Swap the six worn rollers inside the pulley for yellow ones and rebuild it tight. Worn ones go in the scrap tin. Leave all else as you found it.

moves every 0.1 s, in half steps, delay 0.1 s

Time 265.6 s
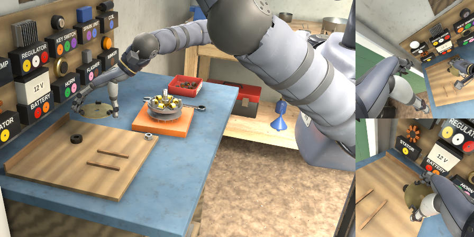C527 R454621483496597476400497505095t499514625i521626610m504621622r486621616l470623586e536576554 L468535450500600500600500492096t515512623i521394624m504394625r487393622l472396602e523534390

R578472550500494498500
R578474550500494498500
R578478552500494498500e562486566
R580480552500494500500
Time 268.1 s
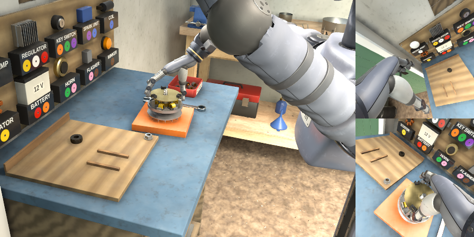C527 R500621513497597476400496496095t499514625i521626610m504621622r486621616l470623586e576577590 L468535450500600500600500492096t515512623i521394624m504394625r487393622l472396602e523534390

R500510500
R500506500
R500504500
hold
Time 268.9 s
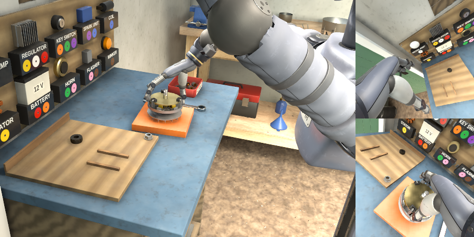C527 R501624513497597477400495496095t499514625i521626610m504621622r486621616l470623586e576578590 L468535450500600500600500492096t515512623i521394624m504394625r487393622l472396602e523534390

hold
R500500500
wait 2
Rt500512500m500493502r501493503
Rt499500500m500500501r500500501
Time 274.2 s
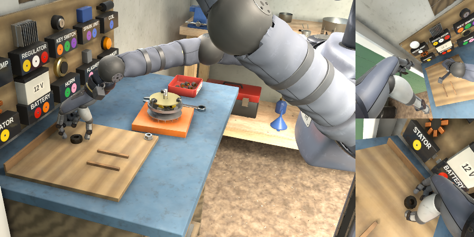C527 R434638477500600500400500497029t515516625i515578625m506544575r490541566l479539559e526584522 L468535450500600500600500492096t515512623i521394624m504394625r487393622l472396602e523534390

Rt500504500i500495500
Rt500505500i500495500
Rt500505500i500495500
Rt500505500i500495500
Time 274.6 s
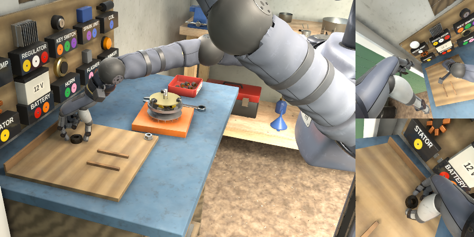C527 R434639477500600500400500496022t515521625i515572626m506544575r490541566l479539559e526584522 L468535450500600500600500492096t515512623i521394624m504394625r487393622l472396602e523534390

Rt500505500i500494500
R500500500t500506500i500494500
Rt500503499i500497499m500500499
Rt500508498i501492498m500500498r500500499l500501499
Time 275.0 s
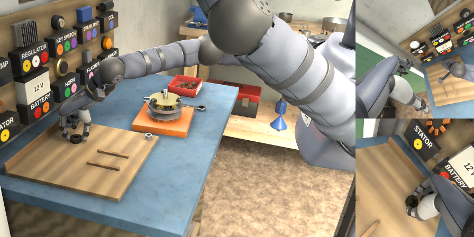C527 R434639477500600500400500497015t515525625i515568626m506544575r490541566l479539559e526584522 L468535450500600500600500492096t515512623i521394624m504394625r487393622l472396602e523534390

Rt501513496i502487496m500500497r500500497l500500497
Rt501515496i502485496m500500497l501500497
R502498500t501515496i502484496m500500497r500500497l501501497
R506488504m500500497r500500497
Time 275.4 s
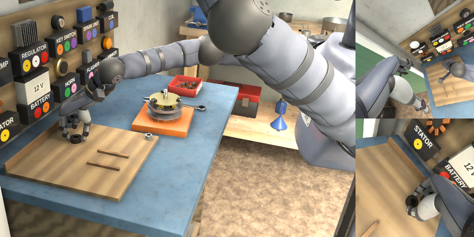C527 R434639477500600500400500497013t516527624i515566626m506544572r490540563l479539557e526584522 L468535450500600500600500492096t515512623i521394624m504394625r487393622l472396602e523534390

R514474512m500500497l500500498
R532460524500498500500i502485495m500500497r500501497l500500498e508468562
R554454536500496500500e516460586
R572448548500494500500m500500497r500501497l500501498
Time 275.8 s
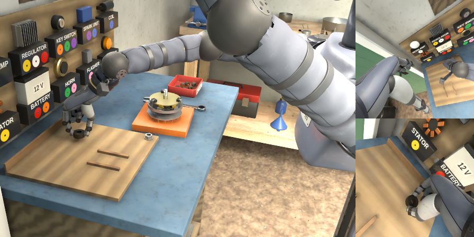C527 R437634479500600500400500496013t516527624i515566626m506544568r490541560l479540554e527581528 L468535450500600500600500492096t515512623i521394624m504394625r487393622l472396602e523534390

R586446556500494500500
R592444562500494498500m500500497r500501498l500501498
R594450564500492498500
R596454564500492498500
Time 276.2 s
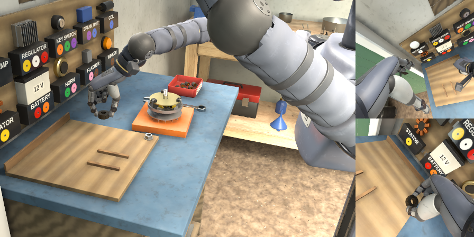C527 R454623491499600500400499492013t516526624i515566625m506544565r490542557l478541552e535573551 L468535450500600500600500492096t515512623i521394624m504394625r487393622l472396602e523534390

R596456564500492498500t500515496m500501499r500501499e570476592
R598458564500492498500e576478586
R598462564500492498500e582484580
R594472562500494498500e582494570
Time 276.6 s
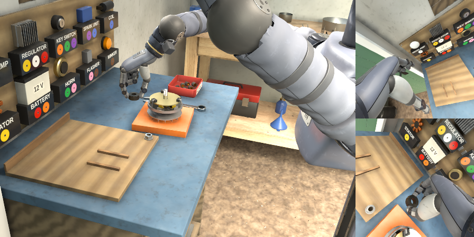C527 R474614504499600500401499486014t515527624i515566625m506545563r490543556l478541551e550569571 L468535450500600500600500492096t515512623i521394624m504394625r487393622l472396602e522533390

R584480556500494498500e580496560
R564494544500494498500e564504544
R542506528
R522510512
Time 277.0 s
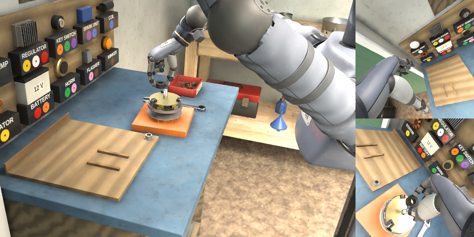C527 R492610516499600500402499482014t515527624i515566625m506545563r490543556l478541551e566568584 L468535450500600500600500492096t515512623i521394624m504394625r487393622l472396602e522533390

hold
hold
hold
R500504502
